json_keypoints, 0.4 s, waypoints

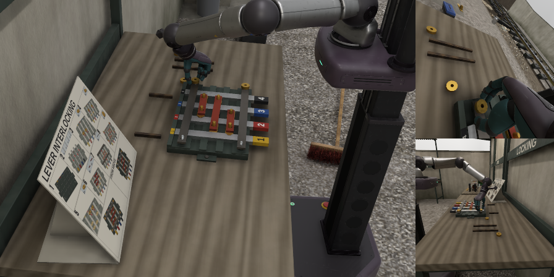R 537 -118 64, 0 0 -100, -69 -72 0, 38, tips 15 20 124, 24 73 125, 6 73 125, -10 40 66, -22 39 59. Base. Camera 513 1410 951, -2 -80 -60, -100 -2 5
{"arm": {"points": [536.8, -118.2, 184.5, 556.7, -97.2, 64.5, 517.0, -138.8, 64.5], "thumb": [15.0, 20.5, 124.0], "index": [23.7, 73.2, 125.2], "middle": [6.2, 72.8, 125.3], "ring": [-10.2, 40.3, 65.7], "little": [-21.6, 38.5, 59.1]}, "base": [0.0, 0.0, 0.000]}

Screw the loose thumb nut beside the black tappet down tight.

{"arm": {"points": [537.4, -118.6, 184.9, 555.6, -97.0, 64.8, 519.2, -141.7, 65.1], "thumb": [14.9, 20.8, 123.9], "index": [23.7, 73.1, 125.2], "middle": [6.2, 72.8, 124.6], "ring": [-10.4, 40.4, 64.9], "little": [-20.5, 38.5, 59.1]}, "base": [-0.1, 0.0, 0.000]}
